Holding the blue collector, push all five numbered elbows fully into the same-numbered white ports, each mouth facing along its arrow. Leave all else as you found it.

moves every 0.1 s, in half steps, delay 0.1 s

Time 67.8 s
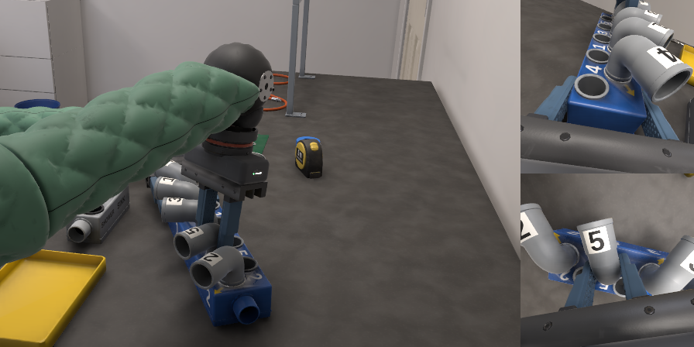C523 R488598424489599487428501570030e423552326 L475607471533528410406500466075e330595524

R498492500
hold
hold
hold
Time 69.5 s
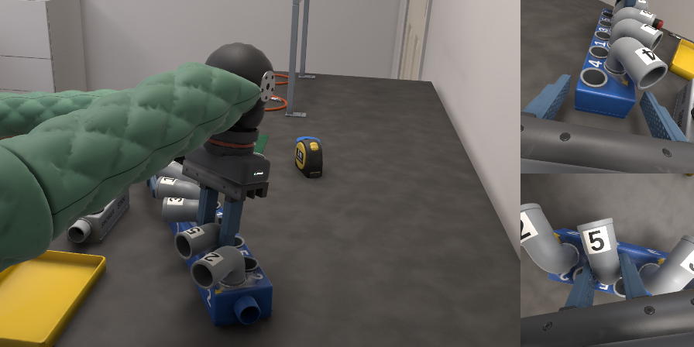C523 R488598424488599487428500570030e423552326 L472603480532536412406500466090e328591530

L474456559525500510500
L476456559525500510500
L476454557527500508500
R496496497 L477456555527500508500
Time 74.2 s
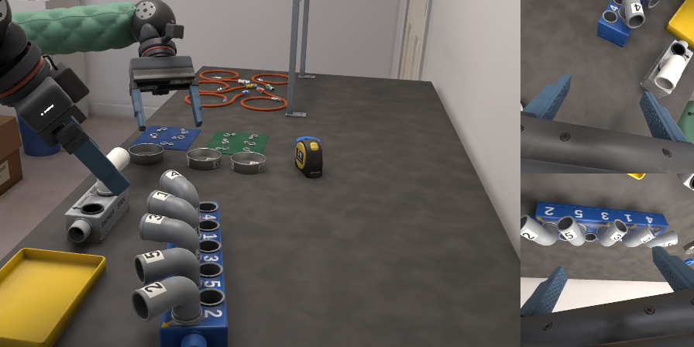C523 R458568413550582529450500587110e395575289 L463585505524571434406500466090e323561543

hold
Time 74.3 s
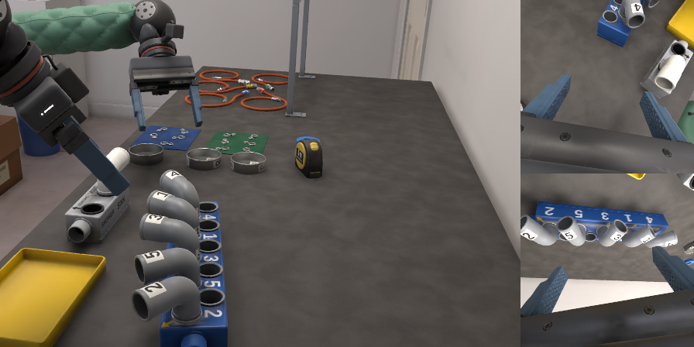C523 R458568413550582529450500587110e395575289 L463585505524571434406500466090e323561543

R498496500
done
